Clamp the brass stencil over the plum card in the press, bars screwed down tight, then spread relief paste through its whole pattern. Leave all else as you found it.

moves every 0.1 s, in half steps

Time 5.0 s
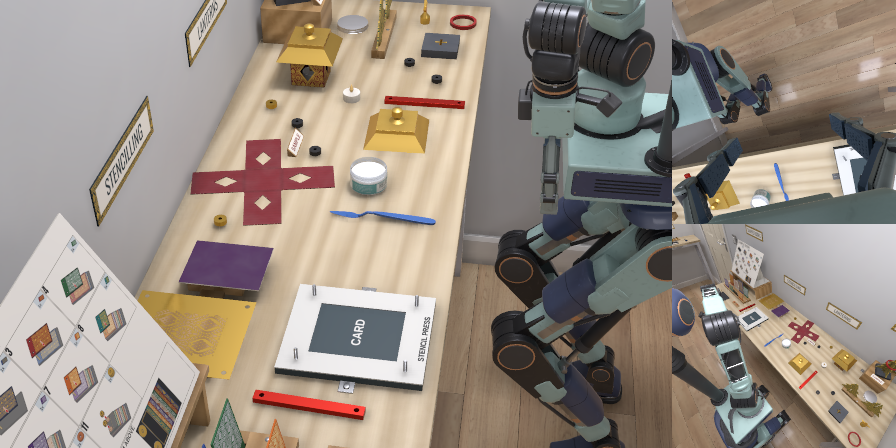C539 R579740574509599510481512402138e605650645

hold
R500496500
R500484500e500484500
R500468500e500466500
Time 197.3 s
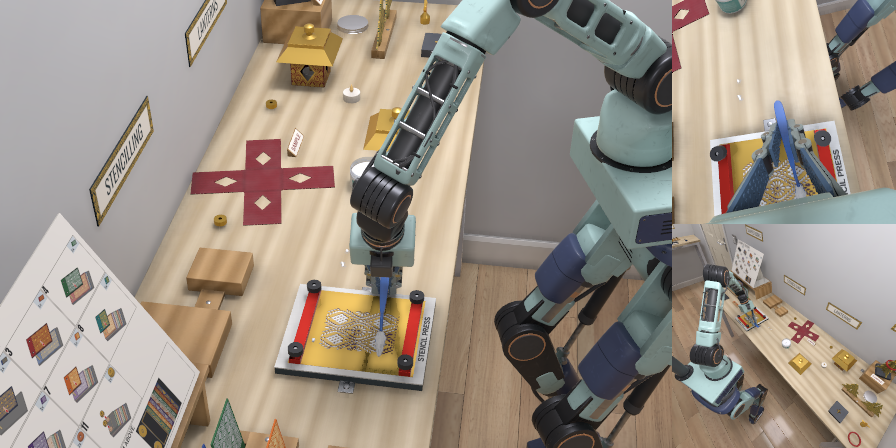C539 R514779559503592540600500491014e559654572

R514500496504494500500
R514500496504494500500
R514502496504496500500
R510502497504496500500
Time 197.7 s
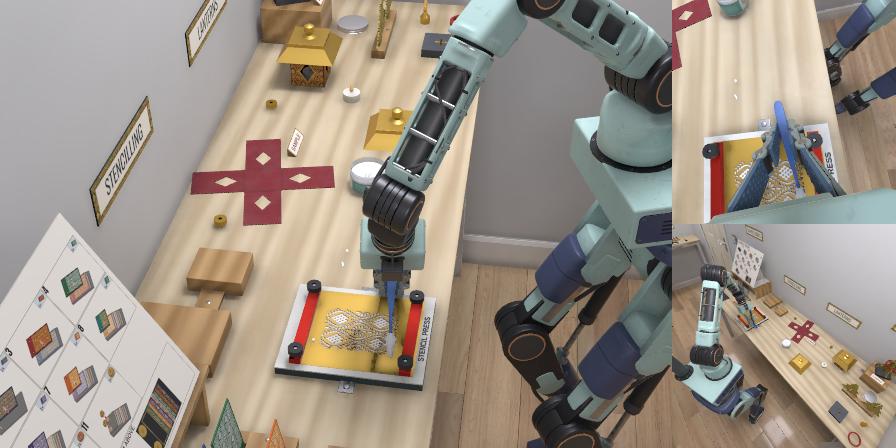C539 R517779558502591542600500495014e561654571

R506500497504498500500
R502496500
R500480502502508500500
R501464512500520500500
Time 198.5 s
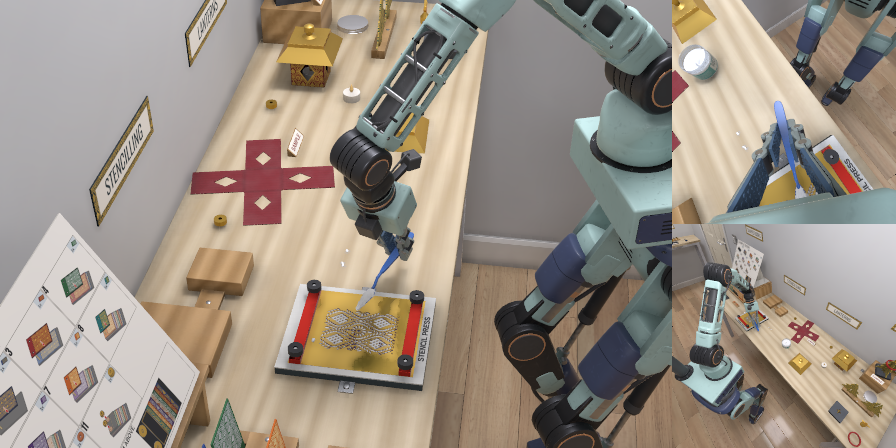C539 R520772575525590536582500443014e560650579

R520504616500596500500
R520508616500596500500
R520514614500596500500
R517520609500592500500
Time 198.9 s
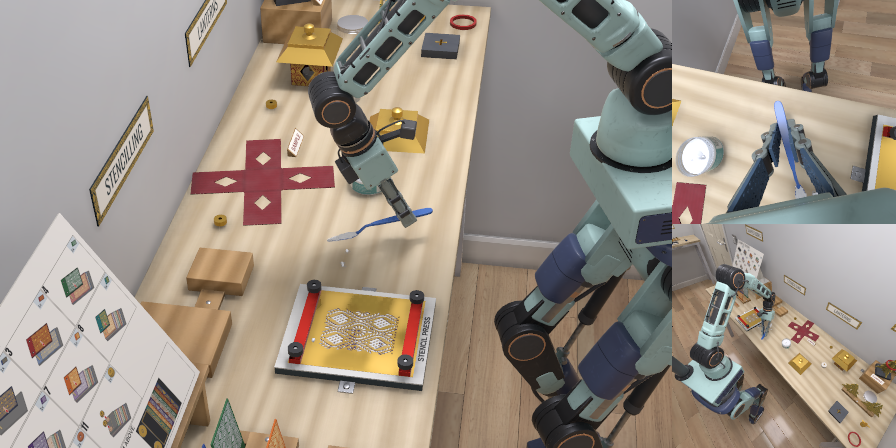C539 R523774600543590510522500402014e556649595

R515532589500580500500
R509540563500564500500
R506540532502538500500
R503534510502516500500
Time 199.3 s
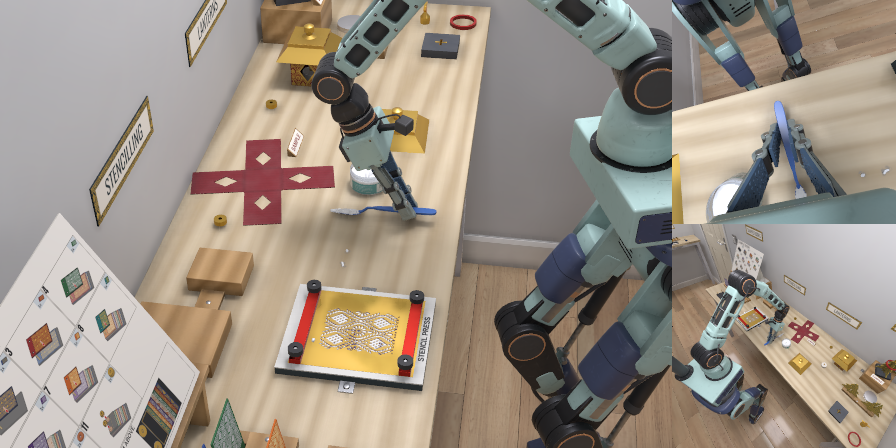C539 R525782612544590492482500402014e552653607

R500518498
hold
hold
R500500500500500502516
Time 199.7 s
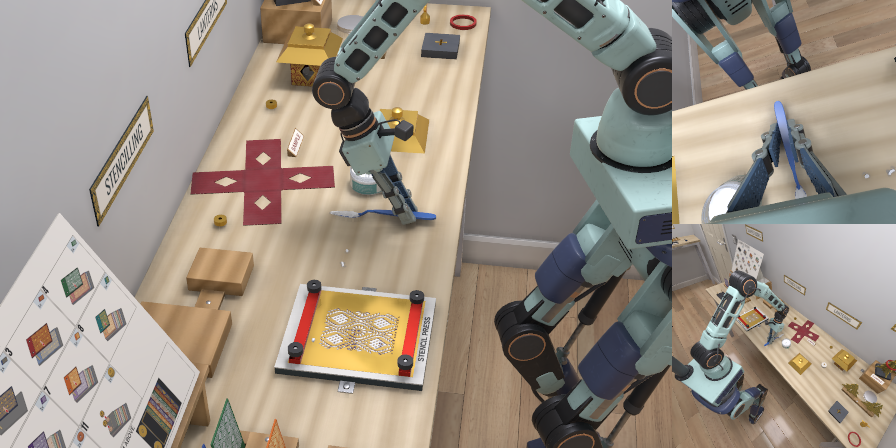C539 R525783612543590492481500402014e551654607

hold
hold
hold
hold
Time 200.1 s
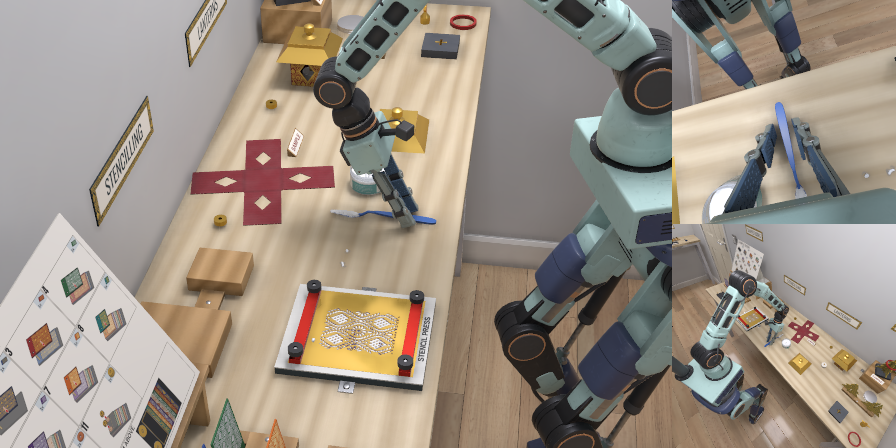C539 R525783612543590492481500402030e551653607

R502496500501498508500
R502492500502498518500
R504488498506500532500
R506488497509500541500
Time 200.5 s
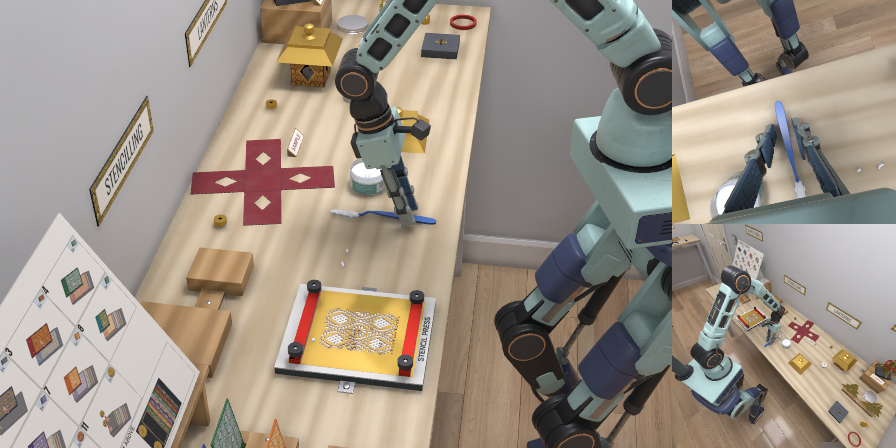C539 R526782612526596495481500402030e558647606

R508488497510500549500
R508492499510500551500
R506496499509500545500
R504500500508500535500
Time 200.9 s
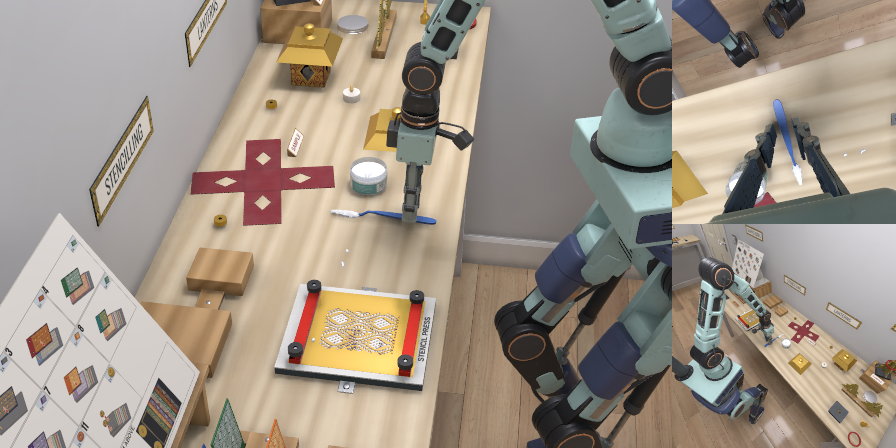C539 R527781611492600501481500402030e573634604

R502500500505500524500
R500500500502500514500
R498500500501500506500
hold
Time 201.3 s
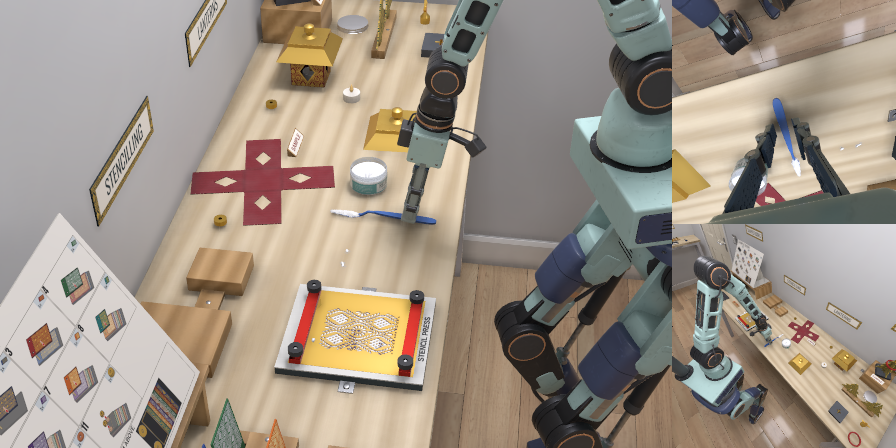C539 R528781611482598503481500402030e577632604

hold
hold
hold
R500512500
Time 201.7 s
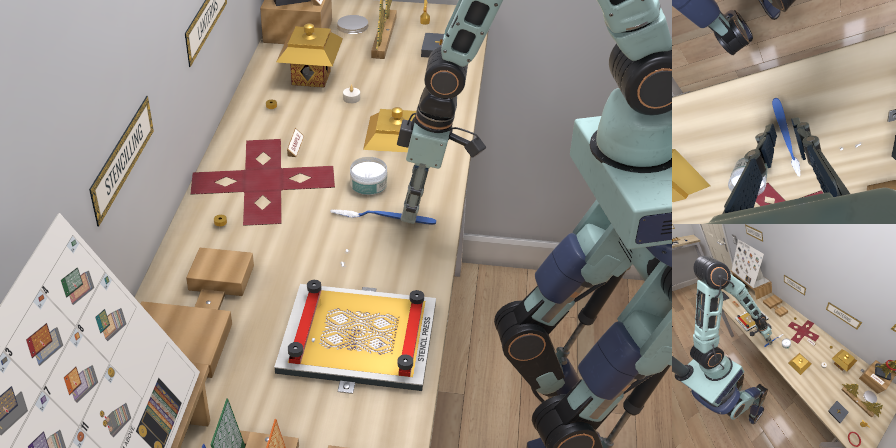C539 R527781611482598503482500402030e577632604

R500522500500502500476
R500518500
hold
hold
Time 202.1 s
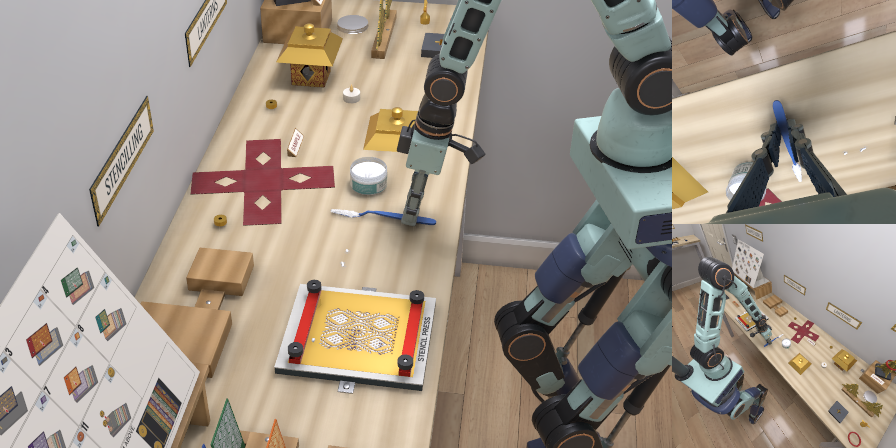C539 R528784611483598503481500402014e574634604

hold
hold
hold
hold
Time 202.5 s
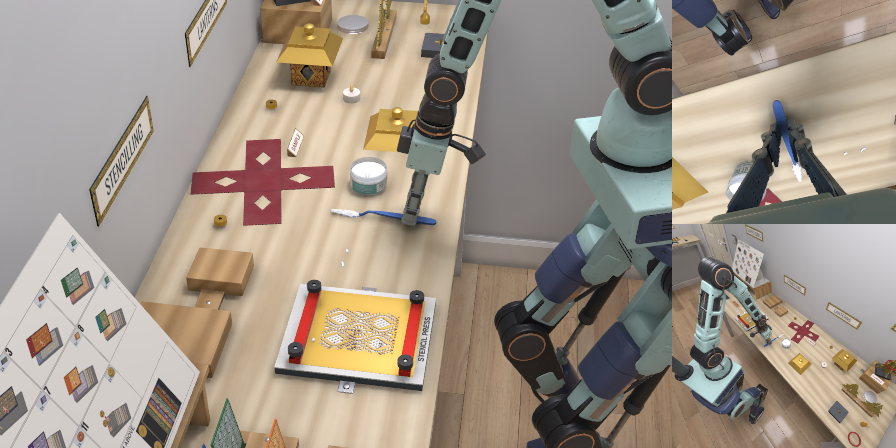C539 R528784611483598503481500402014e574634604

R498476496500490496500
R490452487499478492500
R475440463501458490500
R456440437501440490500
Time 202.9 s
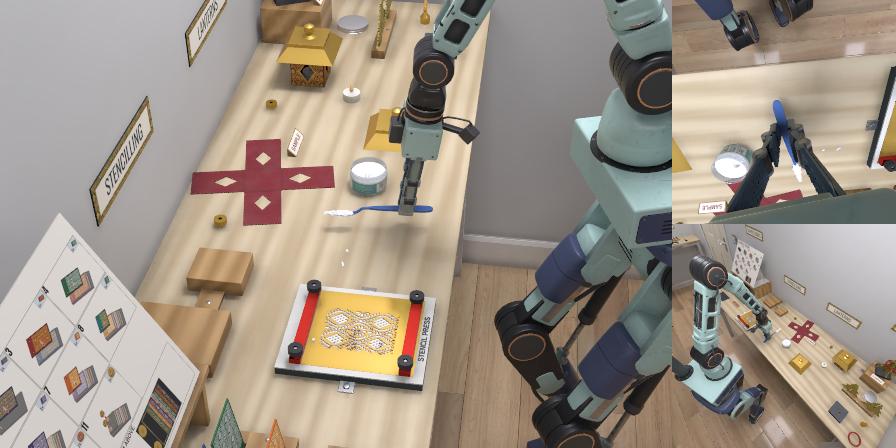C539 R524774606488599500504500400014e580631604

R446448420501434492500
R441458412501430494500
R441472408502430496500
R439482407500430498500
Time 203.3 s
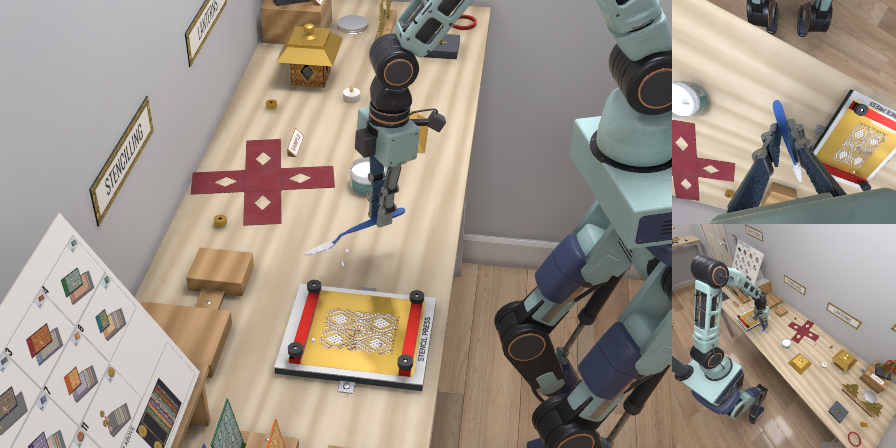C539 R511765586494600497554501416014e577632602

R439496409498432500500
R439508409498432500500
R444530416498432500500
R453550429498438502500
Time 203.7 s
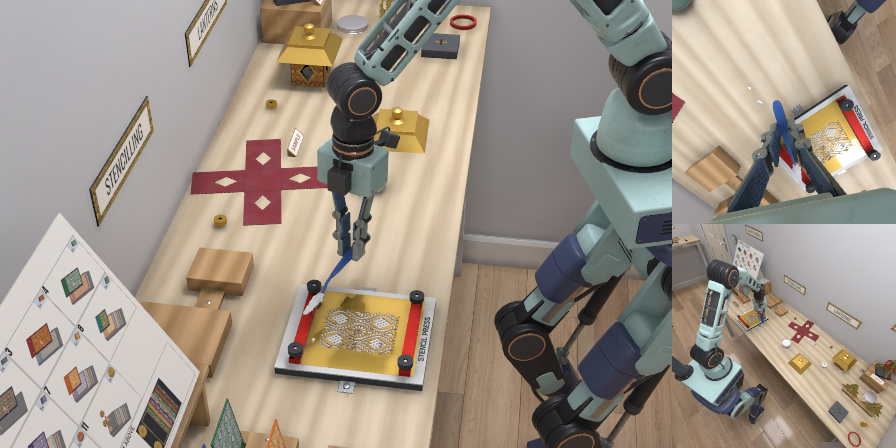C539 R500767569497600494586499449014e564641599

R473554459498456502500
R490544485498474502500
R500528500500488502500
R502514500502498500500
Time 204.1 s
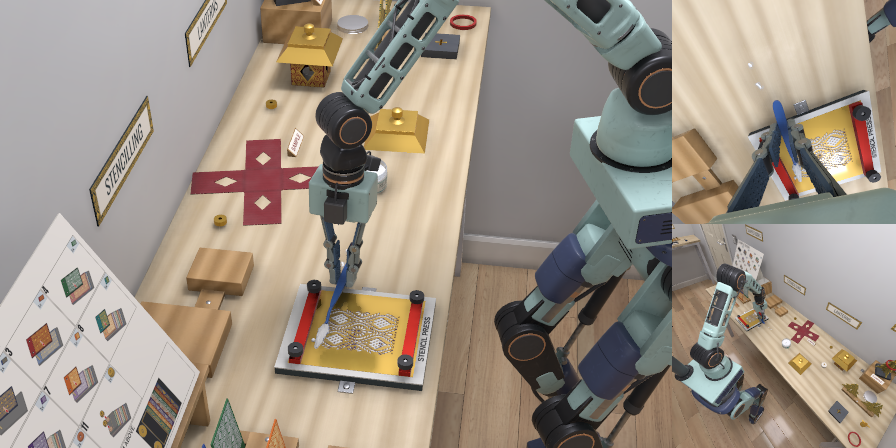C539 R497777564498600493595500470014e556648597

R500504500506500499500
R500502500506500497500
R502502500506500497500
R506502499506498497500
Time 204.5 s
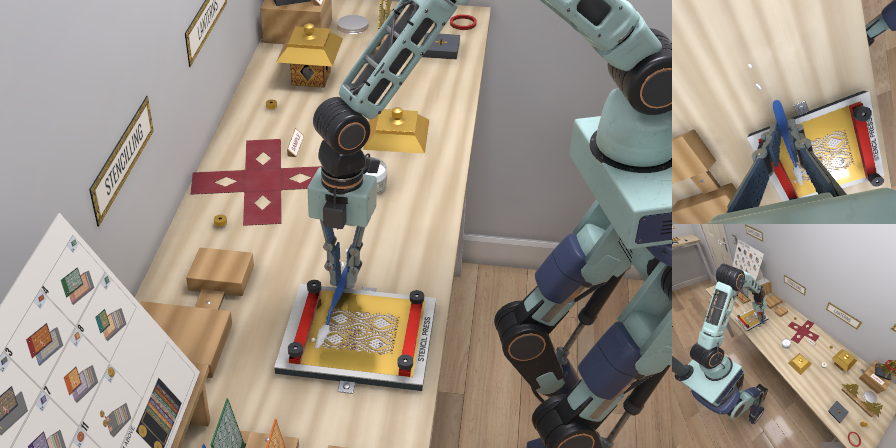C539 R497778563499600497596500470014e556649595

R510500499506496499500
R512500499504496500500
R512500497504496500500
R512500497506496497500
